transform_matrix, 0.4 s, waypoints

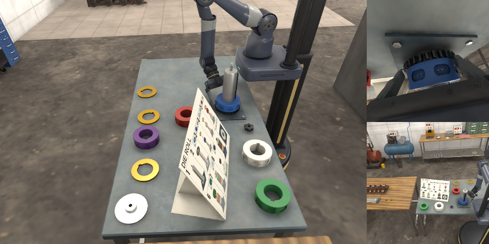R 279 213 48, -32 66 -68, -90 -45 0, 110. Base. Camera 496 1276 815, 0 -76 -65, -100 3 -4
matrix: 0.306 -0.895 -0.324 0.279 -0.608 -0.445 0.657 0.213 -0.732 -0.004 -0.681 0.048; gripper: 0.110
base: 0.000 0.000 0.000

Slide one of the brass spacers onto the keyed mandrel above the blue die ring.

matrix: 0.298 -0.906 -0.300 0.310 -0.629 -0.423 0.653 0.162 -0.719 -0.006 -0.695 0.072; gripper: 0.070
